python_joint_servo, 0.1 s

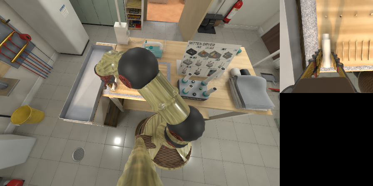R joints -53 16 34 87 -9 39 63, 409 461 35, 12 0 -99, -6 -100 0, 33. Torso joints 216. Base. Camera 33 201 796, 38 2 -92, 6 -100 0
arm.servo_j([-0.927, 0.279, 0.595, 1.519, -0.152, 0.683, 1.100])
arm.gripper.move(0.033)
torso.move(0.216)
base.move(0.000, 0.000, 0.000)

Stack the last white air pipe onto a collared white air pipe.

arm.gripper.move(0.000)
